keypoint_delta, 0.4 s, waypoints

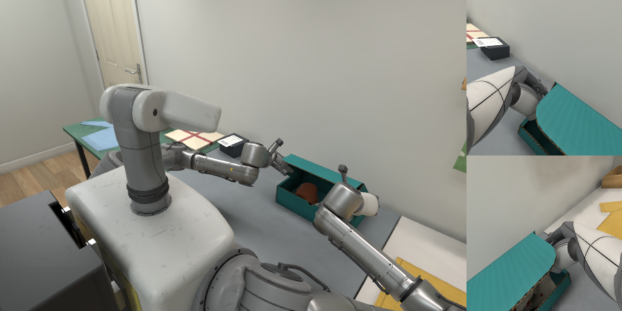R 405 579 692, 3 64 77, 98 11 -13, 8, tips 18 46 133, 25 75 137, 6 64 135, -11 60 131. L 226 579 876, 77 64 2, 12 -12 -99, 11, tips 17 -40 134, 25 -70 137, 7 -63 137, -11 -55 132. Base. Camera 724, 0 51 86, 100 -1 0

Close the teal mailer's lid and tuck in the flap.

R510497495500507493485504497t501516494i499483495m500495498r500500500 L493501506500498491501500500t500503500i500496500m500496500r500495500 B500500500
